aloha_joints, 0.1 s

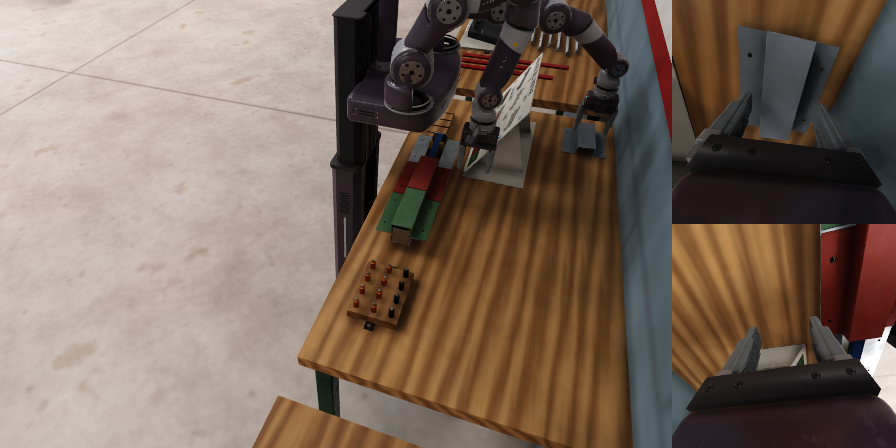R joints -14 26 33 134 0 -13 -77, 258 -141 1023, 1 0 -100, -100 0 -1, 68. L joints 14 83 3 44 0 50 -104, 591 325 943, 0 0 -100, 100 2 0, 85. Torso joints 899. Base. Camera 316 -1334 1855, -28 68 -68, 93 36 -2
[0.252, 1.456, 0.048, 0.771, 0.001, 0.869, -1.808, 0.90, -0.237, 0.450, 0.570, 2.333, -0.001, -0.220, -1.337, 0.72, 0.899, 0.000, 0.000, 0.000]

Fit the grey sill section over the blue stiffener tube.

[0.246, 1.475, 0.052, 0.763, -0.008, 0.860, -1.788, 0.90, -0.237, 0.450, 0.570, 2.333, -0.001, -0.219, -1.337, 0.72, 0.899, 0.000, 0.000, 0.000]
